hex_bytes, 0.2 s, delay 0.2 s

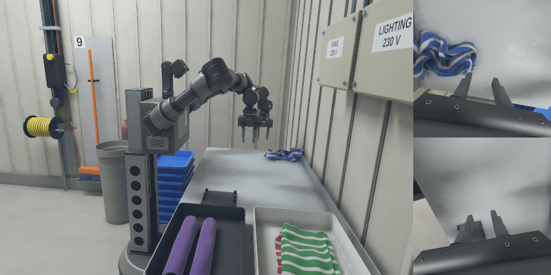R 210 336 1251, 0 100 0, 99 0 -15, 38. L 368 423 1649, 0 100 -1, -99 0 15, 45. Base. Camera 558, 0 25 97, 100 -1 0

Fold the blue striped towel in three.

800800800800800800A7176C7A185D800800800973800800800
